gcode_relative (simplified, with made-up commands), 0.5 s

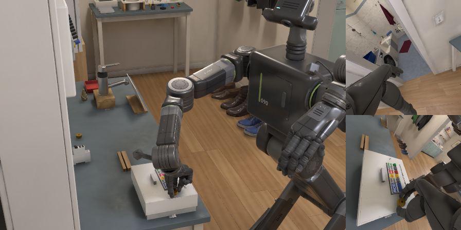R 454 -18 87, 0 0 -100, -81 -59 0, 23, tips 16 28 124, 24 66 125, 7 65 125, -10 41 66, -21 39 59. L 409 446 446, 0 0 -100, -100 0 0, 96, tips 15 12 123, 21 -106 124, 4 -106 125, -13 -107 122, -28 -104 102. Base. Camera 1104 1034 991, -47 -76 -45, -86 52 1

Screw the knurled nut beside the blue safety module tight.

T1 G91 G1 X0.4 Y0.3 Z0.0 A0.1 B0.3 C0.3 S1.2
T1 M100 (thumb) 4.0 34.0 -16.1
T1 M100 (index) -2.4 -15.4 -6.1
T1 M100 (middle) -1.4 -15.4 -8.1
T1 M100 (ring) 0.1 0.7 -4.5
T1 M100 (little) -0.3 0.0 -3.2
T2 G91 G1 X0.4 Y-0.3 Z0.0
